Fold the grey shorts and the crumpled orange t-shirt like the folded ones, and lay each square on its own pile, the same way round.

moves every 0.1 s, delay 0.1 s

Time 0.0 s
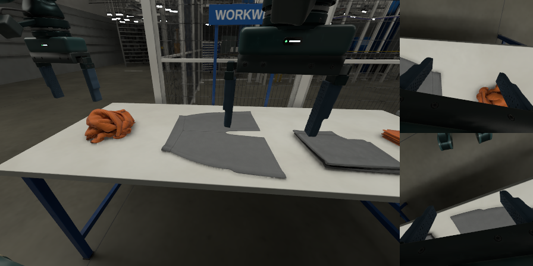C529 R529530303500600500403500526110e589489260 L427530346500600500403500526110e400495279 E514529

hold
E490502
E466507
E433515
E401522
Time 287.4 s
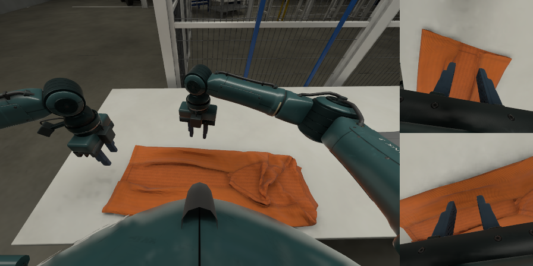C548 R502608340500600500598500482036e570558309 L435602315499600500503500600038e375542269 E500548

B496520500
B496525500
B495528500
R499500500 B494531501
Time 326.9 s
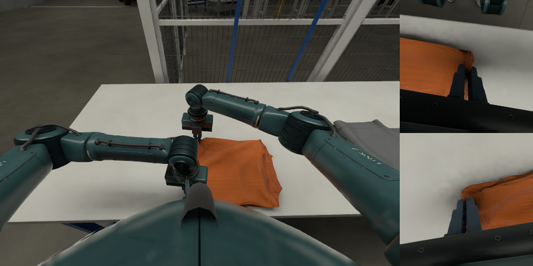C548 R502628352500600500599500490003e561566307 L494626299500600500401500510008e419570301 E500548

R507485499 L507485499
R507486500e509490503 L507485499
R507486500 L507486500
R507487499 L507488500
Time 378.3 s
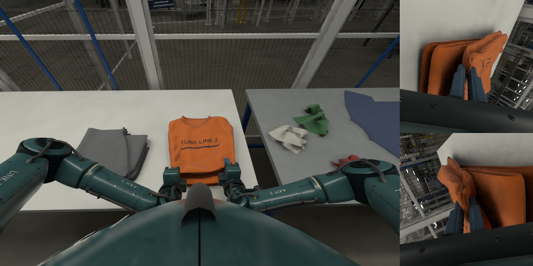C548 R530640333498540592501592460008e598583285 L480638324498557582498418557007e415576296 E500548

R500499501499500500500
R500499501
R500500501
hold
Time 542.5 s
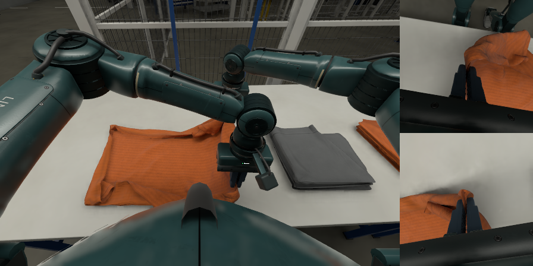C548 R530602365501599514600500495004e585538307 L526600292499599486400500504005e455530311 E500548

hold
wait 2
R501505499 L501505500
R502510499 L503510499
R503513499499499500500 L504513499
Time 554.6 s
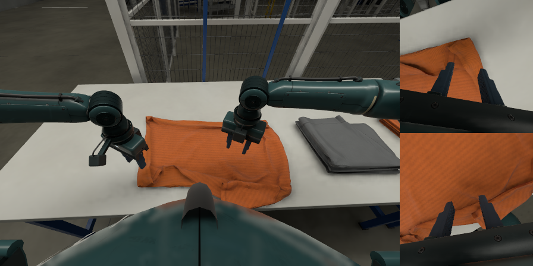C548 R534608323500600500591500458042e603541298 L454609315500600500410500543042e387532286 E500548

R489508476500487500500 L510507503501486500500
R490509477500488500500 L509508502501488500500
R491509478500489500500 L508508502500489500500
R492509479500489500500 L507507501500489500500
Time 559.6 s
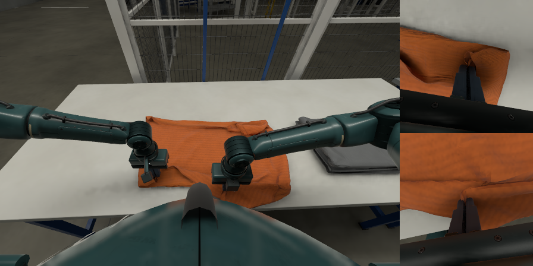C548 R526632301500600500600500499002e597553300 L463633317500600500400500501003e399545297 E500548

hold
hold
hold
R500497500 L500496501
R500493500 L499492501
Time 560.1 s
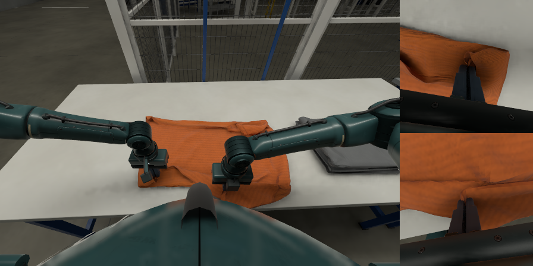C548 R526632301500600500600500499002e597553300 L463633317500600500400500501003e399545297 E500548

R501490500 L498490500
R502489500 L497489500
R502488500 L497489500e496489498
R502487500 L497489500e497491498
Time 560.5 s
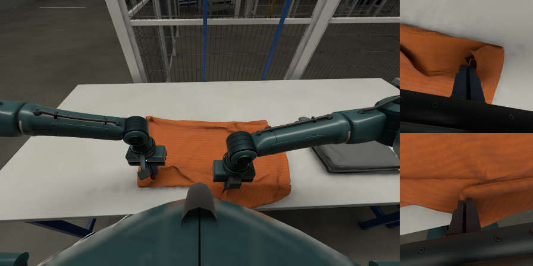C548 R527628301500600500600500499002e598551300 L462628317500600500400500501003e397543296 E500548

R503486500500501500500 L495488500500500501500
R504486500500502500500 L494489500
R505487499500503500500 L494490500
R506487500500503500500 L494491500
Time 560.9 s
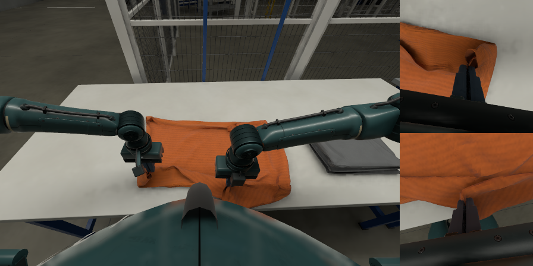C548 R528622301500600500600500497002e600548299 L460624317500600500400500501003e395540294 E500548

R506488500500502500500 L493493500
R505490499500502500500 L494494500
R505491499 L494494500
R505493500500502500500 L495496500
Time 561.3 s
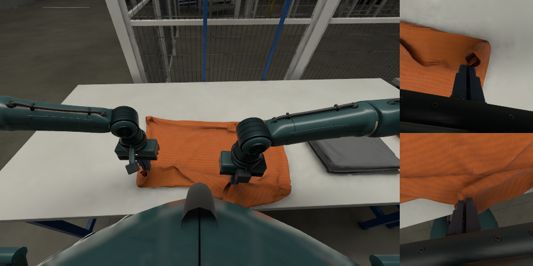C548 R531617301500600500600500493002e604545298 L457621317500600500400500501003e393538292 E500548

R503496500 L497498500
hold
hold
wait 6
R503496500500502500500 L497498500
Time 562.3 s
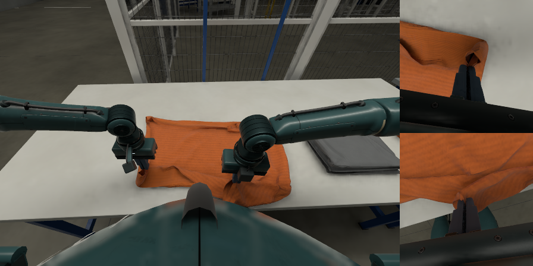C548 R532616301500600500600500492002e605544297 L456620317500600500400500501003e392537291 E500548

R506492500500504500500 L495497500
R507489501500506500500 L494496500
R508489501500506500500 L494496500
R509489501500506500500 L493496501
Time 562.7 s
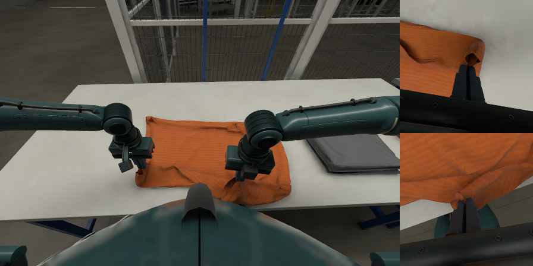C548 R534612301500600500599500485002e607543295 L454618317500600500400500501003e390537289 E500548

R509488501500507499500 L493496501
R510487501500508499500 L492496500
R510486501500508500500 L492496500
R511485502500508500500 L492496500
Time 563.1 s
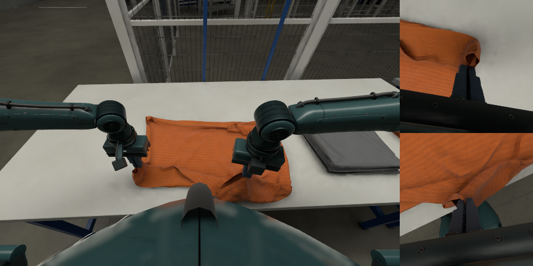C548 R538607301500600500597500474002e611540292 L451617317500600500400500501003e388536287 E500548

R512485502499508500500 L492497499
R512484502500509500500 L491498499
R512484502500510500500 L490498500
R512483502500511500500 L491499500
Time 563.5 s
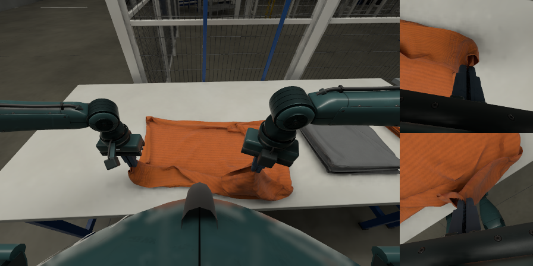C548 R544600302500600500592500462002e616537287 L447615317500600500400500501003e385536284 E500548

R512483503500512500500 L491500501
R512484503500513500500 L491501501
R511485504500513500500 L491501501
R510486504500513500500 L492501501
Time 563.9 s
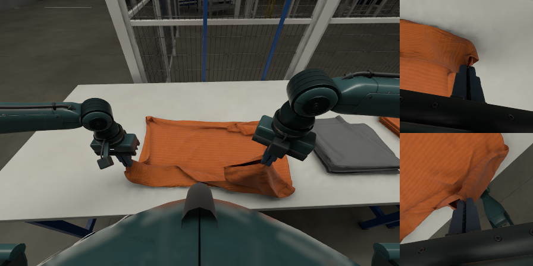C548 R549592303500600500584500445002e620534282 L443615317500600500400500501003e383536281 E500548

R510487504499512500500e505493492 L493501501
R510488504499511500500e505492492 L493502502e499498497
R509488504500511500500 L493502502e498497497
R507489504500510500500 L495501502
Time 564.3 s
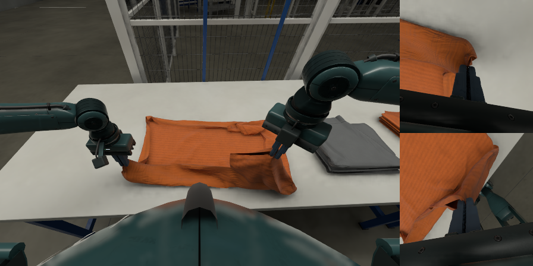C548 R553586305500600500573500431002e623531278 L440616318500600500400500501003e381535279 E500548

R507490504500509500500 L495502501
R507491503500508500500 L495503501
R506492502500507500500 L496502501
R504495502 L498501501
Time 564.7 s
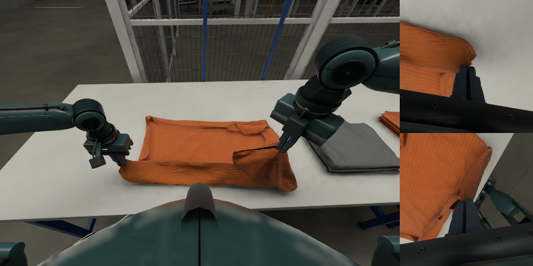C548 R556582306500600500564500423002e624529276 L438617318500600500400500501003e381535278 E500548

hold
R500500500500501500500
L500500500
hold
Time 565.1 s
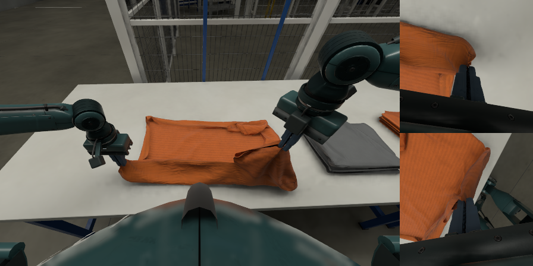C548 R557581307500600500561500420002e625529275 L437617319500600500400500501003e380536278 E500548

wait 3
R500500501
R501501506500501500500 L498501501
R501501511500502500500 L497501503
R501502513500503500500 L497502504
R502503514500503499500 L497502503
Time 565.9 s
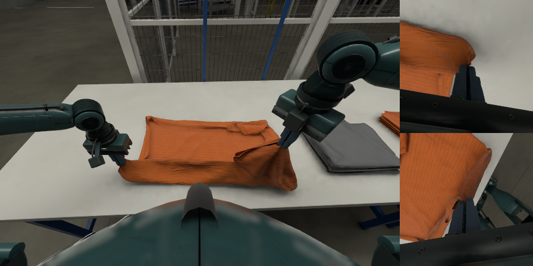C548 R557581309500600500559500420002e624529276 L436617319500600500400500501003e380536277 E500548

R502503514500503500500 L497502503
R502503515500503500500 L497502504
R502504516501504500500 L497502504
R502505517501504500500 L496502505
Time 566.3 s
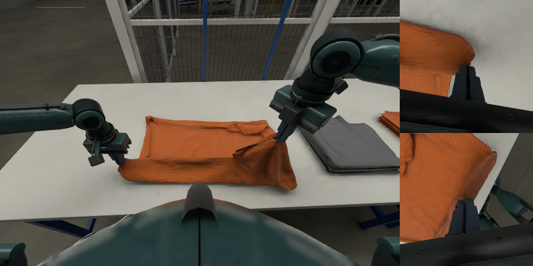C548 R558583315500600500556500417002e623530278 L435618321500600500400500501003e380536278 E500548

R502505517500504500500 L496503505
R501506518500504500500 L497503505
R501507519500504500500 L497503505
R502508519501504500500e494499507 L496503505
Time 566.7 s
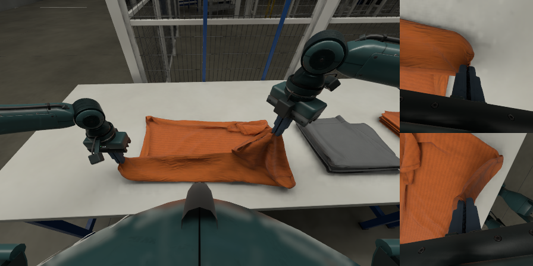C548 R559585323500600500550500414002e621531281 L434619323500600500400500501003e381537278 E500548

R502508519501504500500 L497504505
R502508519500504500500 L497504504
R502511518500503500500 L497504505
R502512518500502500500 L497504505
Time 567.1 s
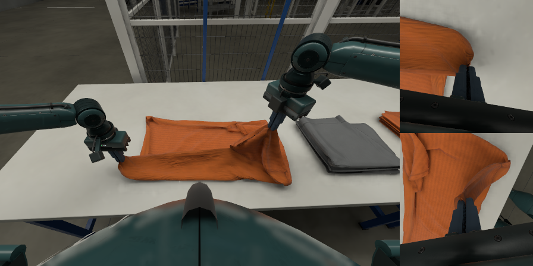C548 R560589332500600500545500411002e618531285 L432621325500600500400500501003e381537279 E500548

R502512518500502500500 L497504504
R501513516501502500500 L497504504
R501513515501502500500 L498504504
R502513515500502500500 L498504504
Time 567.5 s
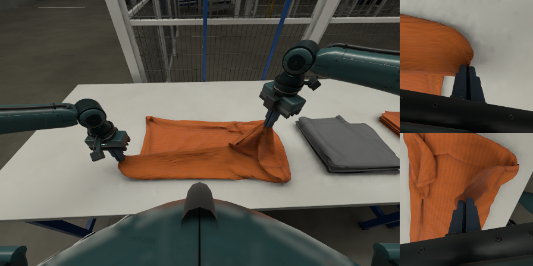C548 R560594339500600500543500410002e615534288 L431622327500600500400500501003e382538279 E500548

R501513514500502500500 L498504504
R501513513500502500500 L499503504
R501513511500502500500 L499503503
R501512510501502500500 L498503503
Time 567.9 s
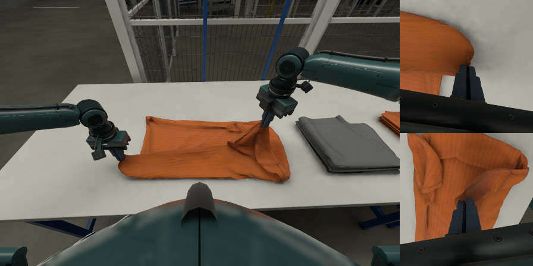C548 R561600346500600500540500408002e612537291 L430624329500600500400500501003e382539280 E500548

R500511510501502500500 L498503503
R501511509 L499503503
R501511508500501500500 L500503502
R500510507500501500500 L500502502
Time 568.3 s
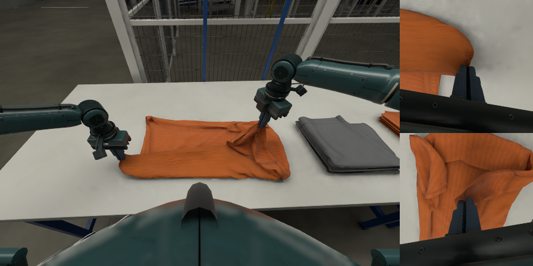C548 R562606350500600500538500407002e610539293 L430626330500600500400500501003e383539281 E500548

R500506504500501500500 L499501501
hold
hold
hold
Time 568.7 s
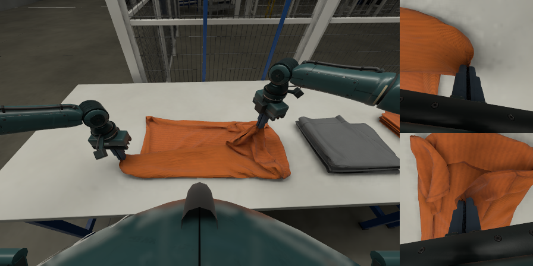C548 R562609352500600500537500407002e608541294 L430626331500600500400500501003e383540281 E500548

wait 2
R499495497e501494500 L501499499
R497491493 L501498498
R497489490 L501497497
R497489489500499500500 L502497497
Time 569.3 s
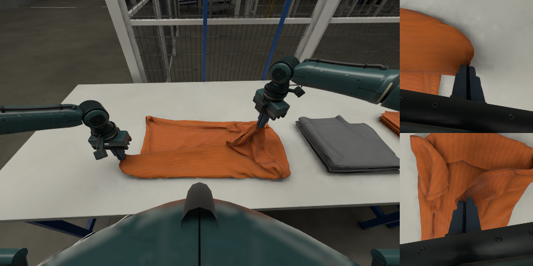C548 R561607350500600500537500407002e609539294 L430626330500600500400500501003e383539281 E500548

R496488489 L502497497
R496489488 L502497497
R496489487 L502497496
R496488485 L502497496
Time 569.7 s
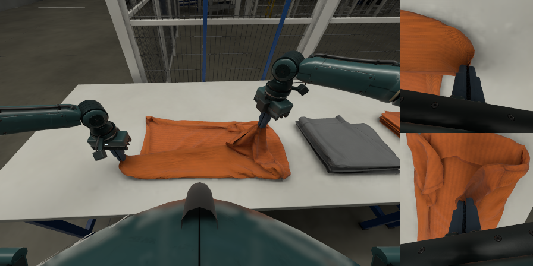C548 R559602345500600501537500407002e611537292 L431625329500600500400500501003e382539281 E500548

R496487484499499500500 L502496496
R496488483 L503496496
R496489482500499500500 L503496495
R496490482 L502497495
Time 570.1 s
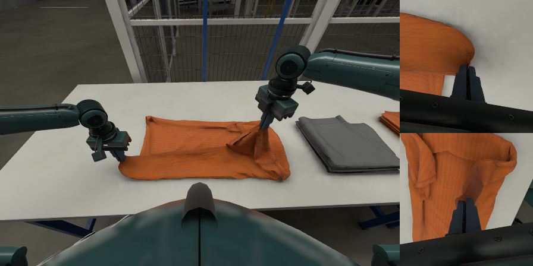C548 R558596339500600500538500408002e614535289 L432623327500600500400500501003e382538280 E500548

R496491481500499500500 L502497495
R497493480e506494493 L502497495e499495499
R497494479499499500500 L502496494
R496495478 L502496494
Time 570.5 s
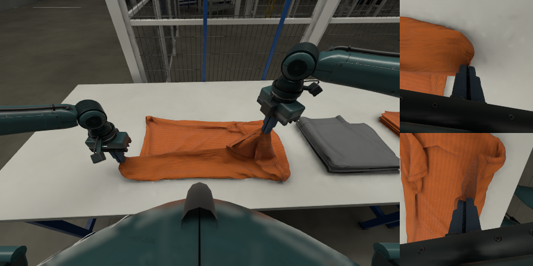C548 R556592330500600501540501408002e617533286 L433622325500600500400500501003e381538279 E500548

R497496478500498500500 L502497495
R497497479500498500500 L502497495
R497497479 L502497495
R497497479500499500500 L501497495
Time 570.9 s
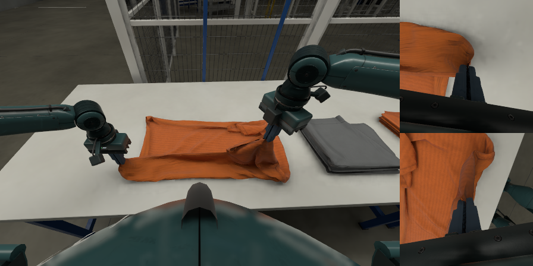C548 R554591320500600500542500409002e619532283 L434620322500600500400500501003e381537278 E500548

R498497480500498500500 L501498495
R499498481 L501498496
R498499482499499500500 L501498496
R498499484 L501498496
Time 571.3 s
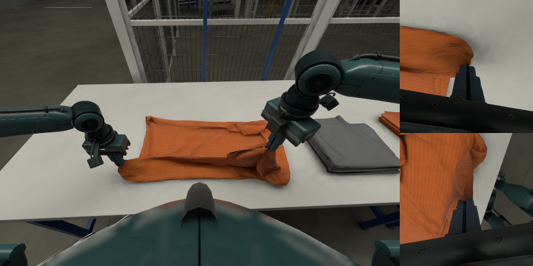C548 R553589312500600501544500410002e622532280 L434619320500600500400500501003e380537277 E500548

R499499485500499500500e503496495 L501498497
R499499485 L501498497
R499500485500499500500 L501499497
R499500486499499500500 L501499497
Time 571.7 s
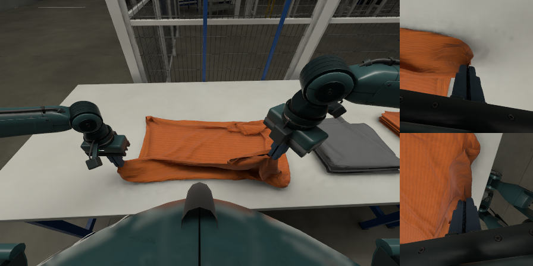C548 R553589305500600500545500411002e623531278 L435618319500600500400500501003e379536276 E500548

R499500492
R500500497
hold
hold
